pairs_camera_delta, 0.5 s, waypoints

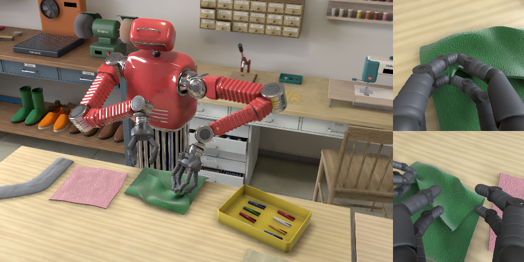R -214 117 1715, 5 95 -32, -100 3 -9, 49, tips 18 -33 146, 18 32 147, -18 34 147, -18 -33 147. L -73 226 1682, -44 90 -7, -77 -33 55, 0, tips 19 3 147, 18 -6 148, -18 -22 144, -18 -5 143. Camera 1074, 2 -87 -49

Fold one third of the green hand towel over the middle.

R: position x=+22 y=+21 z=+91 rotation rx=+0.0 ry=+0.2 rz=+0.1 thumb thumb_x=+0 thumb_y=+0 thumb_z=+0 index index_x=+0 index_y=+0 index_z=+0 middle middle_x=+0 middle_y=+0 middle_z=+0 ring ring_x=+0 ring_y=+0 ring_z=+0 | L: position x=+7 y=+3 z=+1 rotation rx=-0.4 ry=+0.0 rz=-0.1 thumb thumb_x=+0 thumb_y=-31 thumb_z=-21 index index_x=+0 index_y=+45 index_z=-34 middle middle_x=+0 middle_y=+31 middle_z=-14 ring ring_x=+0 ring_y=-29 ring_z=-23
